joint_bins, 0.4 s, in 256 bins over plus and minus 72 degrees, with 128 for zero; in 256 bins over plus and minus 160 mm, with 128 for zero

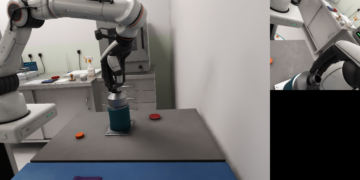R joints 7 37 65 -28 135 168, 603 0 185, 1 -1 -100, -71 71 -1, 32, tips 19 40 176, 30 92 177, 6 95 178, -17 90 173, -39 94 155. Torso joints 507. Base. Camera 823 -668 370, -19 94 -28, 98 18 -8

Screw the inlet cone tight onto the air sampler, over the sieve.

128 128 128 126 129 126 68 126 111 132 129 135 130 127 135 130 128 130 128 128 130 128 128 128 128 128
